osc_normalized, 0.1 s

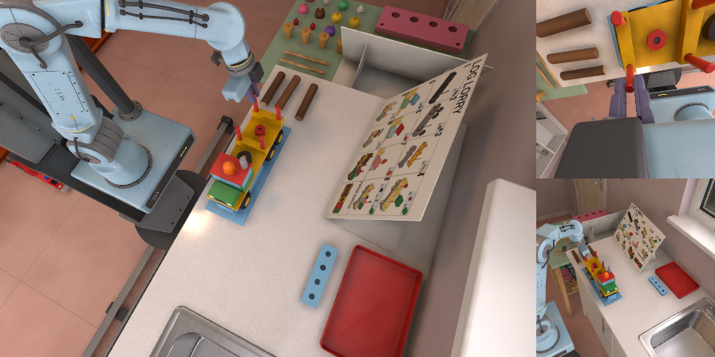R 436 261 159, 24 0 -97, 0 -100 0, 10. Base. Camera 709 -151 769, -21 32 -92, 90 42 -6

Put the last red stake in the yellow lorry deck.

[-0.001, -0.001, -0.033, 0.000, 0.000, 0.000, 1.00, 0.000, 0.000, 0.000]
